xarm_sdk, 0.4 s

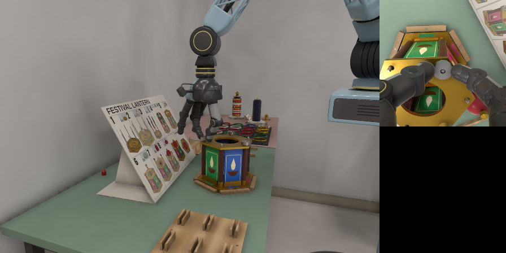R 501 369 167, 0 0 -100, 94 -35 0, 19, tips 0 -22 175, 30 94 177, 0 20 178, -30 95 177. Camera 108 1027 357, 55 -81 -21, -83 -57 0
arm.set_servo_cartesian([501.4, 369.4, 166.9, 179.9, 0.0, 69.2])
arm.set_gripper_position(107)
arm.move_thumb(0.0, -22.1, 175.4)
arm.move_index(30.3, 94.2, 176.6)
arm.move_middle(0.0, 20.4, 177.6)
arm.move_ring(-30.3, 94.6, 176.6)

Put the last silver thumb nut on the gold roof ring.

arm.set_servo_cartesian([501.6, 369.2, 168.0, 179.5, -0.4, 21.0])
arm.set_gripper_position(24)
arm.move_thumb(0.0, -14.4, 172.8)
arm.move_index(30.3, 94.8, 176.2)
arm.move_middle(0.0, 8.9, 173.7)
arm.move_ring(-30.3, 94.2, 176.8)
